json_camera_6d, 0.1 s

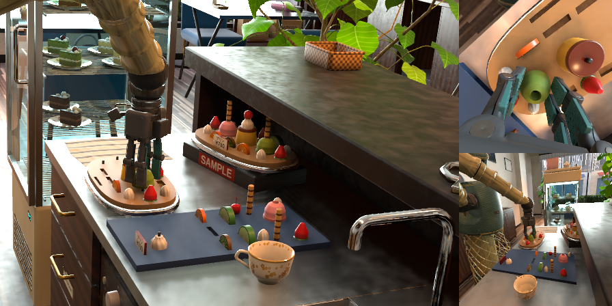R -189 44 1681, -8 95 32, 48 -24 84, 44. Base. Camera 657, 8 -95 -31
{"arm": {"position": [-0.189, 0.044, 1.681], "rotation": [-0.873, -0.217, 0.437, 0.482, -0.243, 0.842], "gripper": 0.044}, "base": [0.000, 0.000, 0.000]}

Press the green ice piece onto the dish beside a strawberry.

{"arm": {"position": [-0.189, 0.044, 1.680], "rotation": [-0.873, -0.217, 0.438, 0.482, -0.243, 0.842], "gripper": 0.033}, "base": [0.000, 0.000, 0.000]}
